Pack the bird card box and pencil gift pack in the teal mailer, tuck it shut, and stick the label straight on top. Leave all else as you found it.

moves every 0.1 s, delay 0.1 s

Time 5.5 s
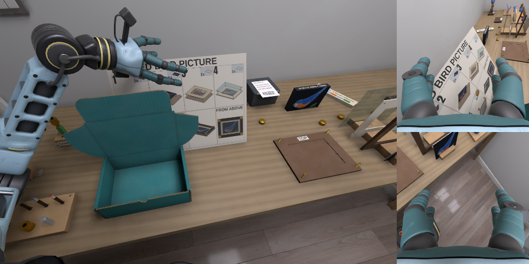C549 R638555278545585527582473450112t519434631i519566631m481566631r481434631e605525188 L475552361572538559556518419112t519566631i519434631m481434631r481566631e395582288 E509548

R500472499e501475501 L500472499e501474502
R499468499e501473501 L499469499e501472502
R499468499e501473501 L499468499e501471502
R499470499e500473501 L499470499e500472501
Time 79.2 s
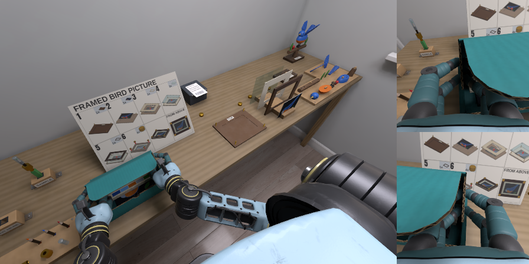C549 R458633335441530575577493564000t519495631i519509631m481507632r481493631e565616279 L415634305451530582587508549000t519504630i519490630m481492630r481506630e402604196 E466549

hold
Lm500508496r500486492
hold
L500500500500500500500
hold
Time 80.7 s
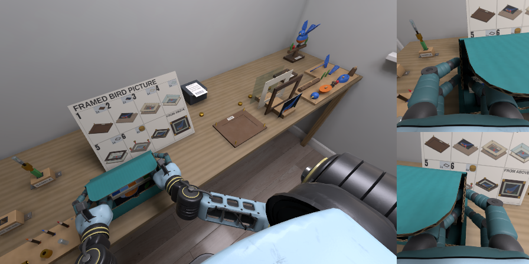C549 R458633334441530575577492564000t519495631i519509632m481507631r481493631e565615279 L415633305451528583587507549000t519505631i519489631m481490631r481507630e403604195 E466549

L499504500496500501500t500504500i500496499m500496499r500504500
L499503500497500500500t500510500i500493499m500492499r500508500
Li500493500
Li500497500m500497500
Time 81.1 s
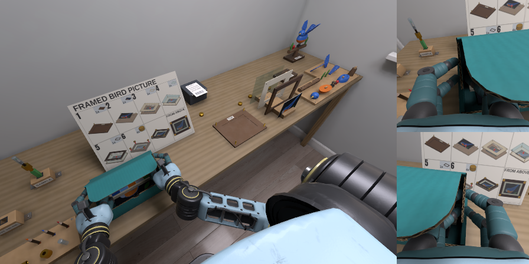C549 R458633334441530575577492564000t519495631i519509631m481507631r481493631e565615279 L415634305451530582587509549011t519512631i519484631m481485630r481512630e403604195 E466549

Li500501501m500500501r500502501
L499501499r500501501e503501497
L499500497t500501501i500502500e505502494
L503500491e508504488
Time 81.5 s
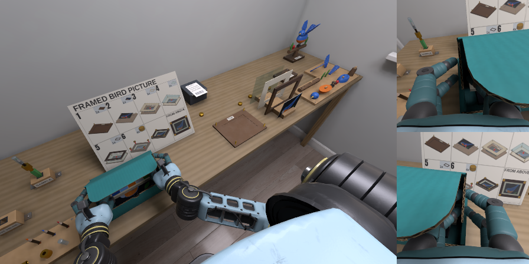C549 R458634334441530575577492564000t519495631i519509631m481507631r481493631e565616279 L415635304451531582587509549016t519515631i519483631m481484631r481516631e403604195 E466549

L509498483e511505481
Rm501487493r501515491 L513498473e514504472
L512498464e515500462
L504496461500502500500t500511500i500489500m500489500r500512500e509491456
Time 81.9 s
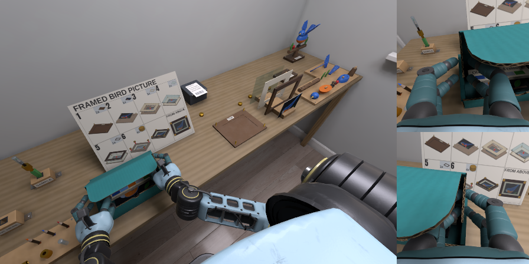C549 R458634334441530575577492564000t519495631i519509631m481507631r481493631e565615278 L418634297451531582587509549016t519516632i519484631m481484631r481516631e408606186 E466549

L492491463498506499500t500522500i500478500m500478500r500522500e497478453
L481485473496513497500e481463458
L477477486494520495500e467450468
L477472497492526493500e459440480
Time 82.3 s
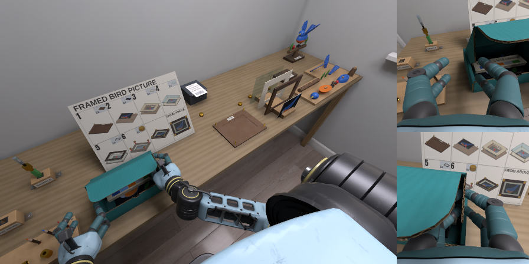C549 R458634334441530575577492564000t519495631i519509631m481507631r481493630e565616279 L414630287463536586593508537056t519537632i519464631m481464631r481535631e403595172 E466549

L480470505491529493500e456434492
L483471508491529492500
L485475509491528492500r500501500
L485479509492525493500
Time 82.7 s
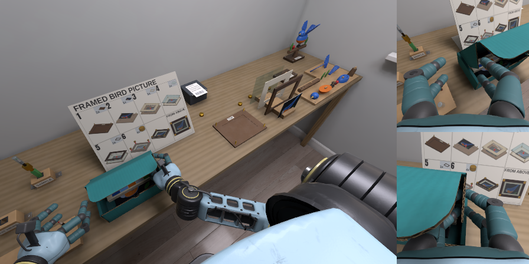C549 R458634334441530575577492564000t519495631i519509631m481507631r481493630e565616279 L410623289492546588600503508059t519538632i519462631m481462631r481537631e392579170 E466549

L485482509494521494500
L486485508495517495500
L487488509495516495500
L490490511494518494500
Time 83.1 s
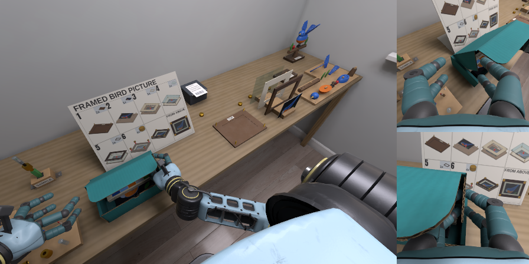C549 R458634334441530575577492564000t519495631i519509631m481507631r481493630e565616279 L405617291518554582598495481060t519538632i519462631m481462631r481538631e384563174 E466549

L493491513494521494500
L495491514494522493500
L497493514495522493500
L497495514495522493500
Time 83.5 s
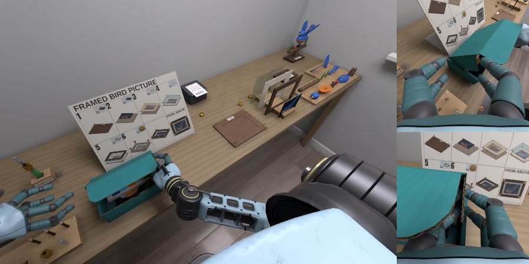C549 R458634334441530575577492564000t519495631i519509631m481507631r481493630e565616279 L403615295537558573592488463060t519538632i519462631m481462631r481538631e383565179 E466549

L498498515495521494500
L498500515494519495500
L499502515494517496500e498512542
L499504515495516496500
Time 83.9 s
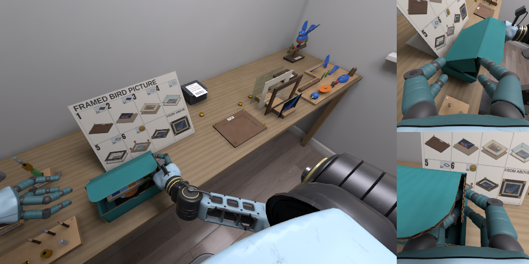C549 R458634334441530575577492564000t519495631i519509631m481507631r481493630e565615278 L402615300557558558579479443060t519538632i519462631m481462631r481538631e382572191 E466549

L500505514495515496500
L500506514495514496500
L501507514496513497500
L501507514496512497500
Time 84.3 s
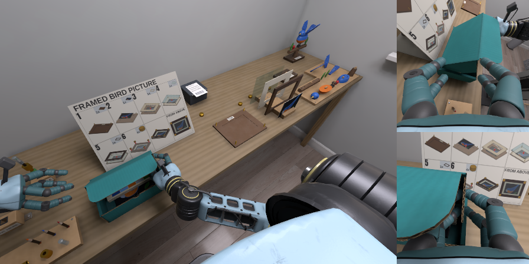C549 R458634334441530575577492564000t519495631i519509631m481507631r481493630e565615278 L402617305570558542565471430060t519538632i519462631m481462631r481538631e383576208 E466549

L502507514496511498500
L502507513497510498500
L502508513497509498500
L502507512498508498500
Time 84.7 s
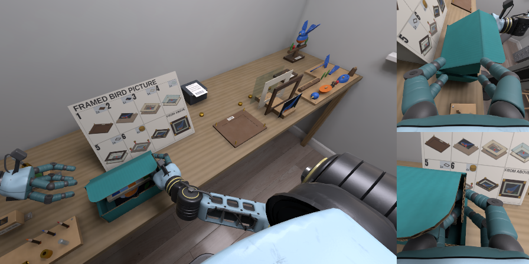C550 R458634334441530575577492564000t519495631i519509631m481507631r481493630e565615278 L402619309576557531556466425060t519538632i519462631m481462631r481538631e385577218 E466549

L502506511498507499500
L502506510498505499500
Ri501484493m501488494r500515492 L502507509498504499500
L503509508499503500500
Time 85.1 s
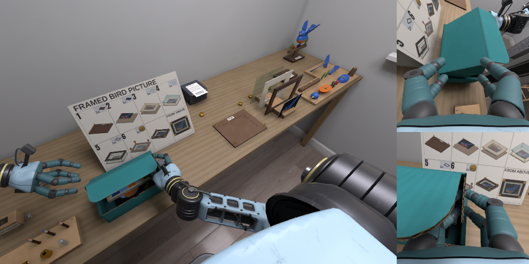C550 R458634334441530575577492564000t519495631i519509631m481507631r481493630e565615278 L403621312579556524549463421060t519538632i519462631m481462631r481538631e389578229 E466549

L505511506499503500500
L505512505
L504510503
L503506502
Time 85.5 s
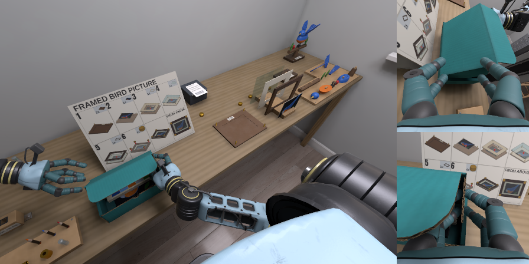C550 R458634334441530575577492564000t519495631i519509631m481507631r481493630e565615278 L404625315581556521547462420060t519538632i519462631m481462631r481538631e393578236 E466549

hold
hold
hold
L500502500
R501504500t500504499i501487495m501491496r500511495 L500504500
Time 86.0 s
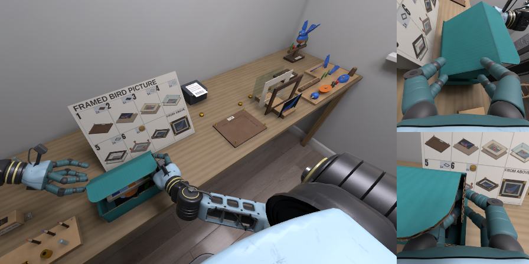C550 R458634334441530575577492564000t519495631i519509631m481507631r481493630e565615278 L405626315580556521547462420060t519538632i519462631m481462631r481538631e393578237 E466549

Rt500501500i500496499m500497499r500504499 L501506500
R502504500t500499500i500501500m500501500r500499500 L501507500
R505504497t500497500i500503500m500503500r500497500 L501506500
R509503492t500495499i500505499m500505499r500495499
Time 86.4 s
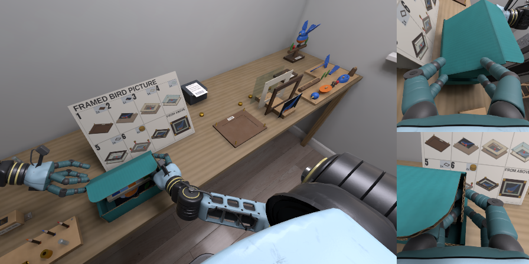C550 R458634334441531574576492564001t519493631i519511632m481508632r481491631e566615278 L405628315580556521547462420060t519538632i519462631m481462631r481538631e394579238 E466549

R515500481t500490499i500508499m500508499r500491499 L501501500
R522498471t500492500i500505500r500493500 L501500499500499501500
R526496462500499499500i500502500m500504500r500497500e527489482 Lt499500499
R525494459500498498500t500499500m500501500e527487483 L502501498
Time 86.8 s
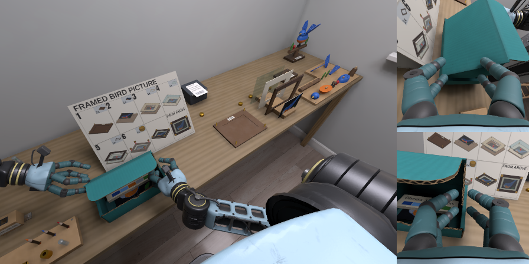C550 R465634325441532574576491565017t519484631i519517631m481516631r481483631e573613273 L405629315580556521547462421059t519538631i519462631m481462631r481538631e395579237 E466549

R514489458501495494500t500504499i500494498m500494499r500505499e518491489 L502504497500500500500
R499483459501492489500t500502500i500497500m500498500r500503500e504498494 L503508497
R481477462500488484500t500502499i500496499m500497499r500503499e485507501 L504512496
R469472465500485481500t500499501i500501501m500501501r500498501e468515505 L504515495
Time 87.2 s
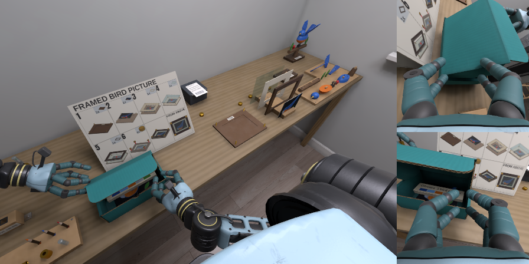C550 R467630314439536571571485569011t519486630i519513630m481513630r481486630e577611270 L405630315580556521547462421059t519538630i519462631m481462631r481538631e394579238 E466549

R464472467500483479500t500502499i500496499m500496499r500503499e457519507 L503515496500500500500
R465474468500482478500t500505498i500492497m500491497r500508497e449519508 L502514497499500500500t500500501
R467477470500481478500t500500501i500501501m500502501r500500501 L502512498499500500500
R469480472499480478500i500505502 L502509499
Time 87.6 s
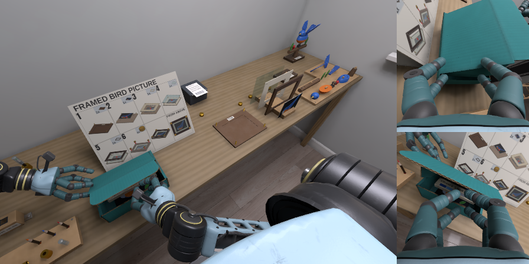C550 R455621301438553558549468581003t519489630i519508629m481508629r481490629e561617272 L406635314581555521547461421061t519540631i519462631m481463631r481538631e397581239 E466549

R473484474499480478500i500507503m500506502 L502508499
R476488477499480477500i500506502 Lt499498500
R479492480500481477500 L502507498499500500500m500498500
R482496483500481477500i500504501 Lt498497500m500497500
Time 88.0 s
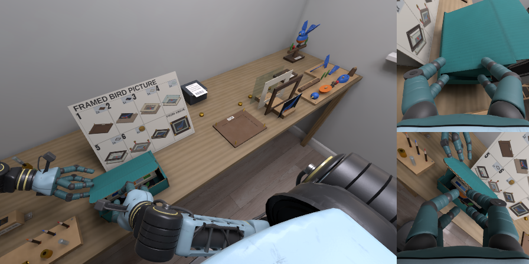C549 R446617293443569545521459589013t519486632i519515632m481514631r481487631e542620274 L405635315581555521547462421061t519539631i519462631m481465630r481538631e397581240 E466549

R486500485499482478500i500500499 Lm500496501
R490504487499482478500i500498499 Lm500495501
R494508489499482478500 Lm500494501
R497512492499482478500 Lm500493502
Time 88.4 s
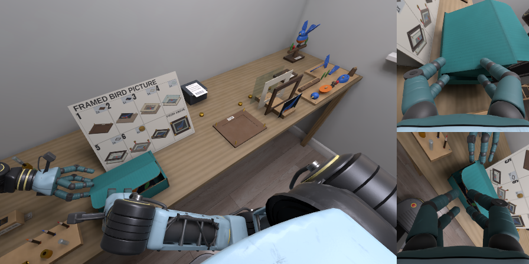C549 R443618289453581535495458590013t519486632i519515631m481514631r481486631e532619275 L405635315581555522547462421059t518538631i519462631m481465630r481538631e397581240 E466549

R501516494499482478500
R504520497500482478500 Lm500492502
R506522499500483478500e488494513 Lm500491501
R508524500500484479500e491496512
